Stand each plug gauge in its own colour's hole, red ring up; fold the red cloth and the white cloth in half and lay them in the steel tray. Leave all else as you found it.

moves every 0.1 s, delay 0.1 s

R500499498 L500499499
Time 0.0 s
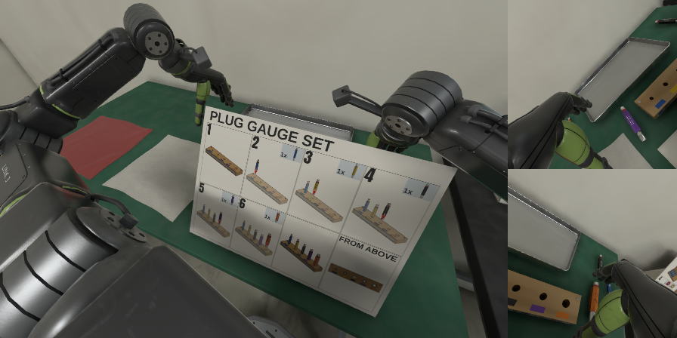C547 R567589334500600499561500579096t515488623i521606624m504606625r487607622l472604602e601559258 L475577371500600500440500420096t515512623i521394624m504394625r487393622l472396602e400562319

R500497498 L500496499
R500491499e499492501 L501490498e500492500
R501483499e499483501 L500482498e501487501
R501476499e499479501 L501476499e499475499
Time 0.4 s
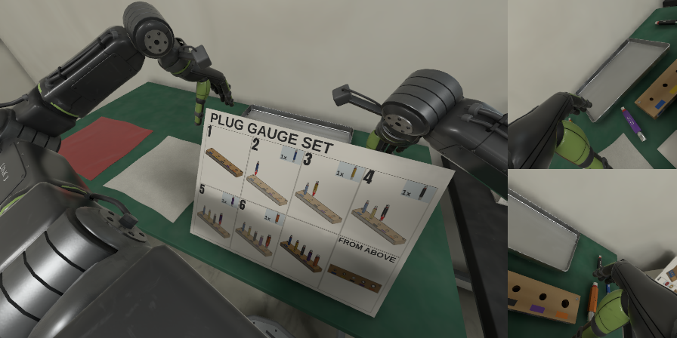C547 R567588334500600499561501579096t515488623i521606624m504606625r487607622l472604602e601560258 L475576371500600500440500420096t515512623i521394624m504394625r487393622l472396602e400562318

R500474498e499478501 L501474499e497468497
R500475498e499477501 L500474499e499472499
R500477498e499478501 L500477498e500479500
R500479499e499480501 L501479498e500481500
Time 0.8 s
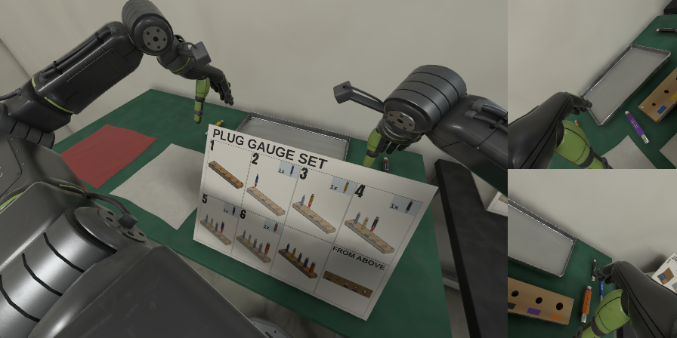C547 R567587334500600499561501579096t515488623i521606624m504606625r487607622l472604602e601559258 L475575371500600500440500420096t515512623i521394624m504394625r487393622l472396602e399559318

R500480499e499480501 L501479499e500481500
R500478498e499479501 L500477499e500479500
R500479498e499480501 L500478498e500481500
R500482498e499482501 L500482498e501488501
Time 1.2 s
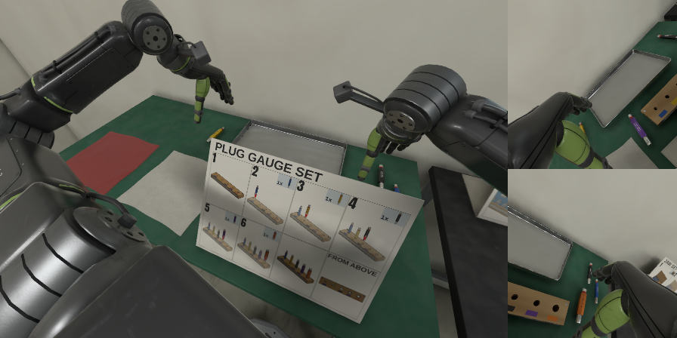C547 R567587334500600499561501579096t515488623i521606624m504606625r487607622l472604602e601558258 L475575371500600500440500420096t515512623i521394624m504394625r487393622l472396602e399558318

R500488498e500486500 L500489498e504499503
L500495498e502504502
hold
L500499498
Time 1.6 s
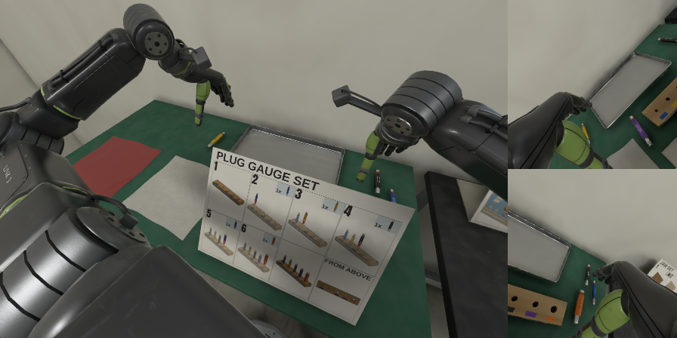C547 R567589334500600499561501579096t515488623i521606624m504606625r487607622l472604602e601558258 L475577371500600500440500420096t515512623i521394624m504394625r487393622l472396602e400562318

hold
hold
hold
Li498500500m500513500r500505501
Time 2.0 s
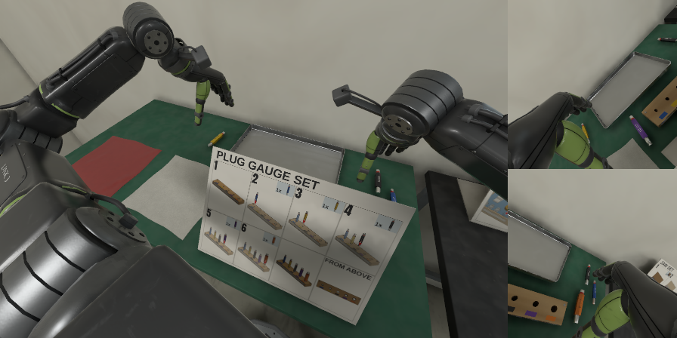C547 R567588334500600499561501579096t515488623i521606624m504606625r487607622l472604602e601558258 L475576371500600500440500420096t515512623i521394624m504394625r487393622l472396602e400561318

Li496500500m500539491r500528499l501515506
Li495500500m501556468r501560478l505546502
Lm502545454r502558452l507563477
Li498500500m502522461r504533448l506546454
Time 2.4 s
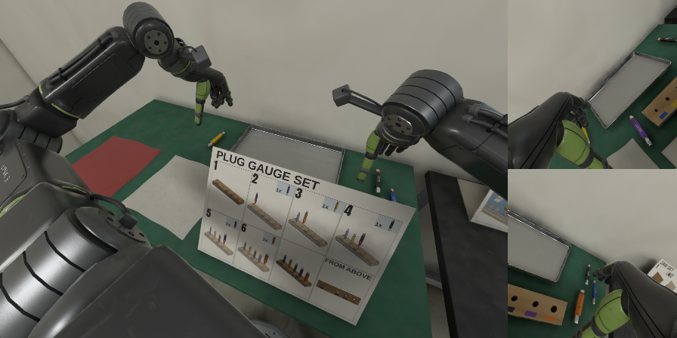C547 R567588334500600499561501579096t515488623i521606624m504606625r487607622l472604602e601558258 L475576371500600500440500420077t515512623i517395624m505445604r486442611l474430608e400561318

Lr502507468l503517460
Ll501500479
Lm500500498r500500497
hold
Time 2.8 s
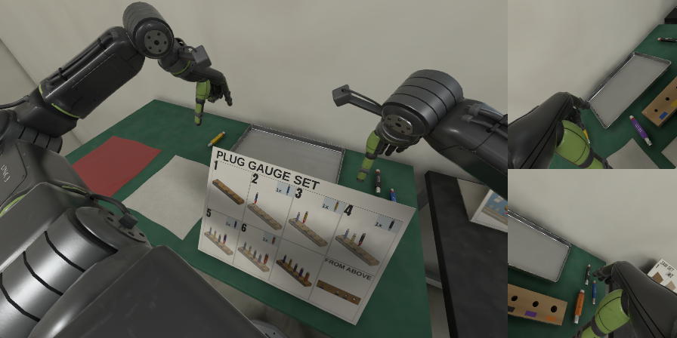C547 R567588334500600499561501579096t515488623i521606624m504606625r487607622l472604602e601558258 L475576371500600500440500420072t515512623i515395624m506457575r490460567l478461563e400561318

Ri498500500m500487500r500495501 Ll500500498
Ri496500500m500461491r500472499l501485506
Ri495500500m501444468r501440477l505454502
Rm502455454r502442452l507437477
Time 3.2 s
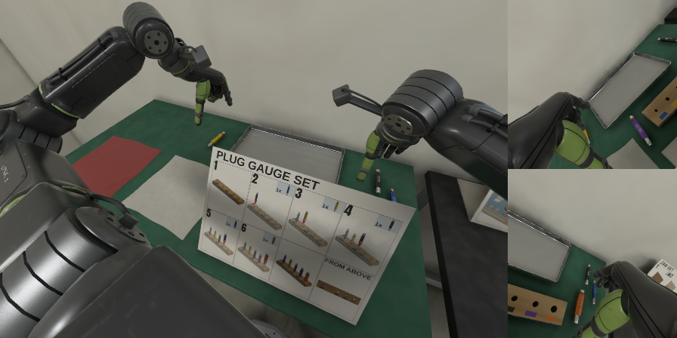C547 R567588334500600499561501579088t515488623i518605624m504577621r487587622l473595607e601558258 L475576371500600500440500420072t515512623i515394624m506456575r490460566l479461560e400561318

Ri498500500m502478461r505468448l506454454
Rr502494469l504483460
Rr500500490l501499482
Rm500500498r500500498l500501494
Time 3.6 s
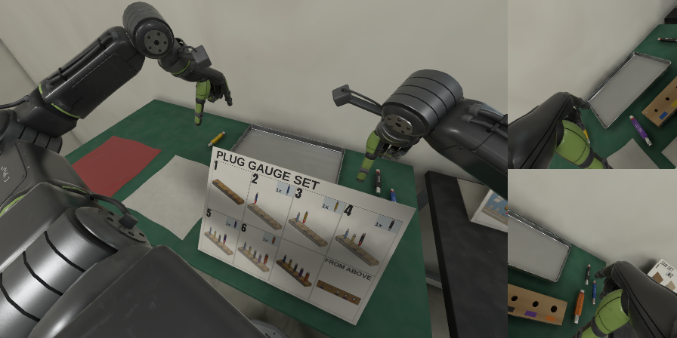C547 R567588334500600499561501579072t515488623i515605624m506544576r490541568l478538564e601558258 L475576371500600500440500420072t515512623i515394624m506456575r490460566l478461560e400561318

Rr500500498l500501497 B502501501
Rl500501497 B508507506
B518515513
Rl501500499 B528523520
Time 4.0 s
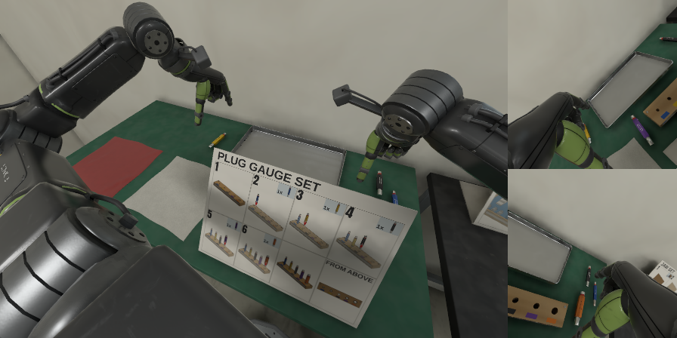C546 R567588335500600500561500579072t515488623i515605624m506544575r490540566l478539560e601559258 L474576372500600501440501420072t515512623i515394624m506456574r490460566l478461560e400561320

B537530526
B543536530
B546539532
B545539532
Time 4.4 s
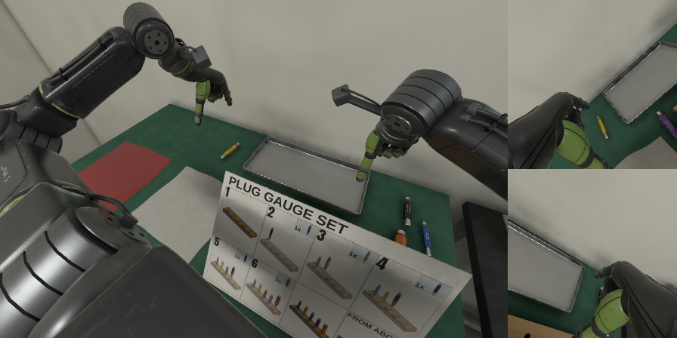C547 R567588335500600499561501579072t515488623i515606624m506544575r490540566l479539560e601558254 L474577372500600500440500420072t515512623i515394624m506456574r490460566l478461560e401561316

B543536531
B538532528
B531526523
B522519516
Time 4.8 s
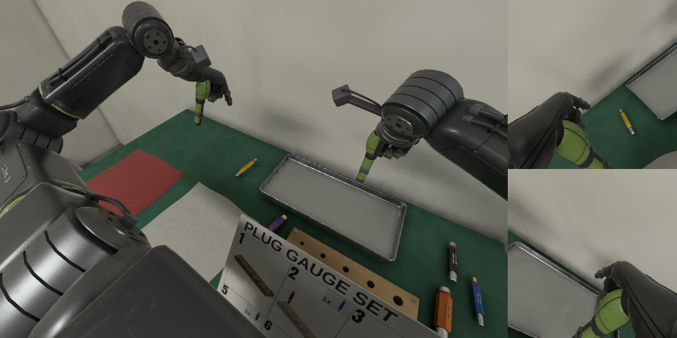C547 R567588333500600499561501579072t515488623i515606624m506544575r490540566l479539560e601558256 L475577371500600500440500420072t515512623i515394624m506456574r490460566l478461560e400562317

B512510508
hold
hold
hold
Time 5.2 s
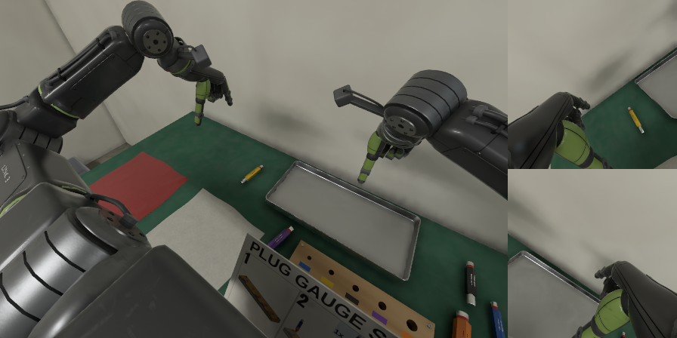C547 R567588333500600499561501579072t515488623i515606624m506544575r490540566l479539560e602558256 L475576370500600500440500420072t515512623i515394624m506456574r490460566l478461560e400561317

hold
hold
hold
hold
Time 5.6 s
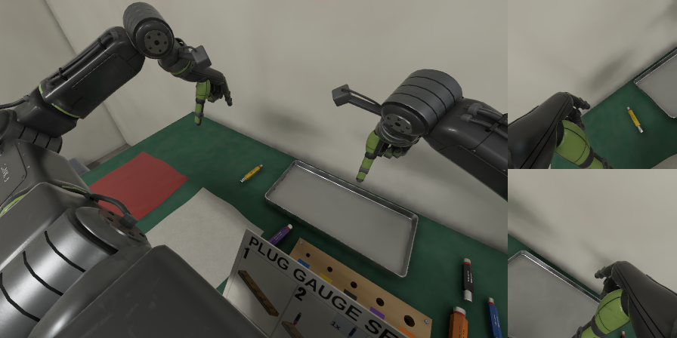C547 R567588334500600499561501579072t515488623i515606624m506544575r490540566l479539560e601558258 L475577371500600500440500420072t515512623i515394624m506456574r490460566l478461560e400561318

hold
hold
hold
R508504495500495499500t500511501i500489501 L503499497501505499500t500489501i500511501
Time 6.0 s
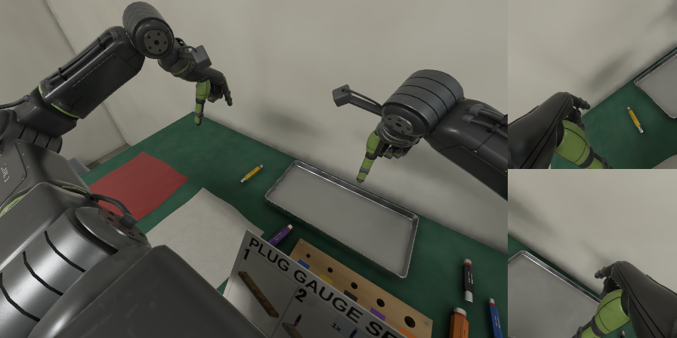C547 R567588334500600499561500579072t515488623i515606624m506544575r490540566l479539560e601558258 L475576371500600500440500420072t515512623i515394624m506456574r490460566l478461560e400561318

R517509490500489499500 L507498495501510498500
R527515483501483499500t500514501i500486501 L513497491501516497500t500486501i500514501
R535519479501478498500t500512500i500487500 L517496488502520497500t500488500i500513500
R538521477501476498500t500513500i500487500 L518496486502522496500t500487500i500513500
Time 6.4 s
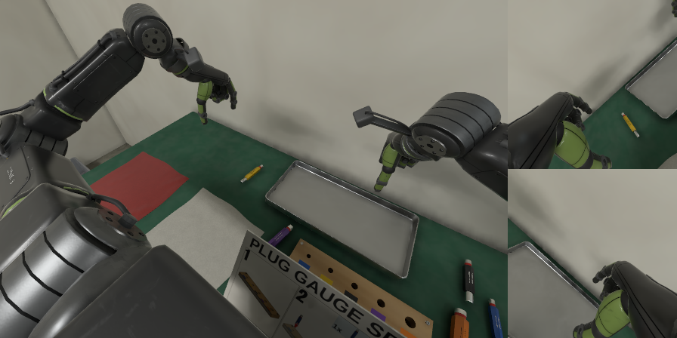C547 R576594329502600500544499590051t515501624i515591625m506544575r490540566l479539560e609562249 L479576369504600501426504432051t515499624i515409625m506456574r490460566l478461560e401564319

R537520477501475498500t500512500i500488500 L517496487502523495500t500488500i500512500
R537520478501475498500t500511500i500488500e521510453 L516497489502523495500t500489500i500511500
R537521478500476498500t500510500i500495500 L516497489503523496500t500491500i500505500
R538522478500476498500t500507500i500495500 L517497489503523496500t500498500i500504500
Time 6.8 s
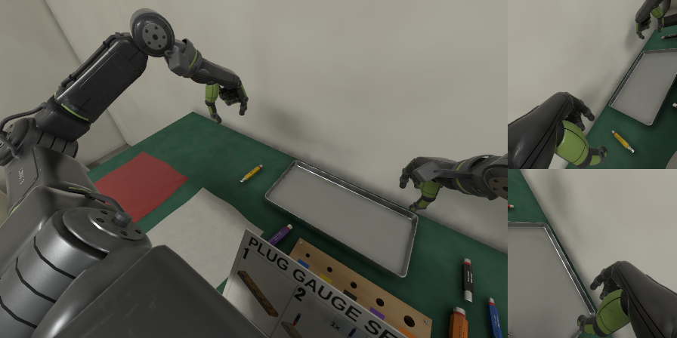C547 R592603320505600502508498600028t515516625i515575625m506544574r490540566l479539560e620568229 L486575364511599503408511462028t515484625i515425625m506456574r490460566l478461560e403567321

R538521478501476498500t500507499i500490499m500500499r500500499l500500499 L516497489502522496500t500498500
R538521478501476497500t500502500i500498500m500499500r500500501l500499500 L513497490501518497500i500503500
R537522478501476497500t501512498i501489498m500500499r500500499l500500499 L509497493501512498500t501487498i501512498m500500498r500499498l500500498
R536522479501476498500t500499500i500503500m500500501r500500501l500500501 L505498496501506498500t500496499i500504499m500500499r500499500l501500500
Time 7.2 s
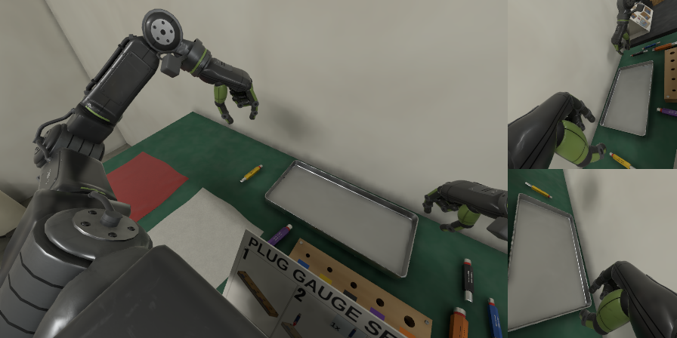C547 R609613311507600505471498596018t515523624i516569625m506543574r490540566l479539560e623572213 L493574360516599501402516491023t515481624i516428625m506456574r490460566l478461559e410573326

R536521479501477498500l500501500 Lt499501500i499497500m500500501
R535521479500477497500i499506501 Lt499505501i499493501m500500501r500500501l500500501
R535522479500477497500
R534522480500477497500l500499500
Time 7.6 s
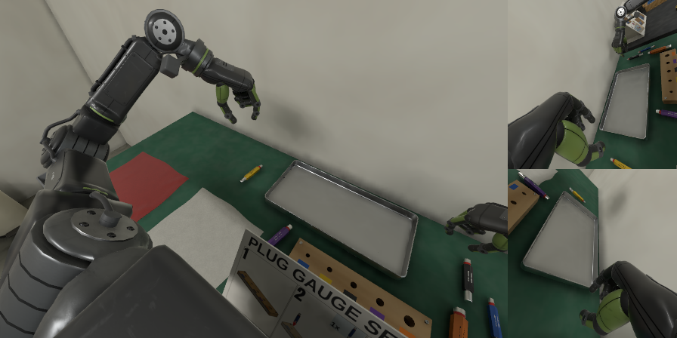C547 R625623302508599508440498580020t515523624i515571625m506543575r490540566l479540560e623576207 L494574360518598501402518495021t515479624i515428625m506456574r490460566l479461559e411575327

R532521481501478498500
R525517485501483498500
R517512489500488498500 L499499498
R509505494
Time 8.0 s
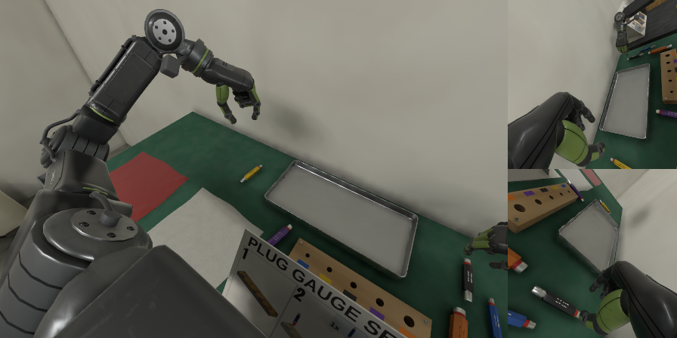C547 R637632295507599511420499560020t515522624i515571625m506543575r490540566l478539560e622580211 L494574360518598501402518494022t515479624i515427625m506456574r490460566l478461560e411575327

R502500498500498499500
hold
hold
R500499499
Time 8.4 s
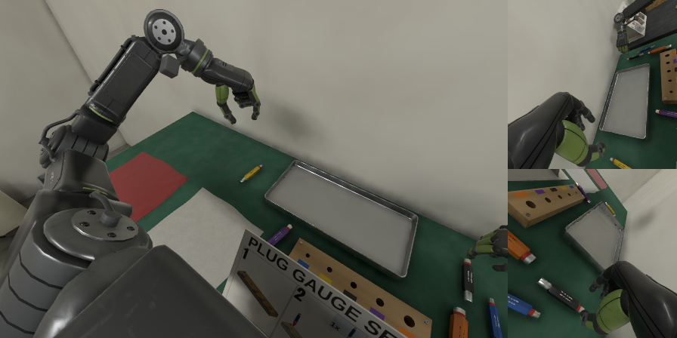C547 R638633294508599512418500557020t515522624i515571625m506543575r490540566l478539560e622580213 L494574360518598501402518494022t515479624i515427625m506456574r490460566l478461560e411574327

hold
hold
R500498498 L499498498
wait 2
R500499499 L500499498
hold
